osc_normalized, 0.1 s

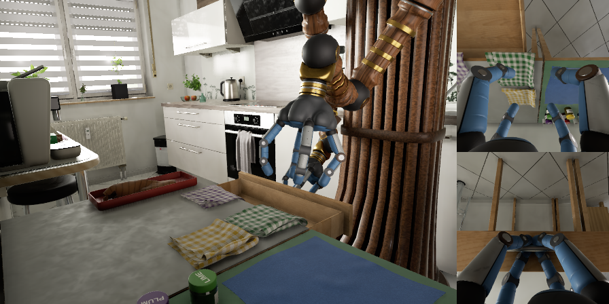R 361 -113 676, 81 0 -59, 42 71 57, 7, tips 0 -15 177, 11 -1 177, 1 12 177, -11 0 177. L 644 166 886, 30 0 -95, -67 71 -21, 104, tips 0 62 179, 62 0 179, 0 -62 179, -62 0 179. Base. Camera 1173 630 1100, -58 -79 -22, -80 60 -5

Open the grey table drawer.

[-0.005, -0.002, 0.002, 0.000, 0.000, 0.000, 0.80, 0.000, -0.012, 0.000, 0.016, 0.000, 0.003, -0.002, 0.013, 0.000, -0.013, 0.001, 0.003, 0.000, 0.000, 0.000, 0.000, 0.000, 0.000, -0.07, 0.000, 0.000, 0.000, 0.000, 0.000, 0.000, 0.000, 0.000, 0.000, 0.000, 0.000, 0.000, 0.000, 0.000, 0.000]
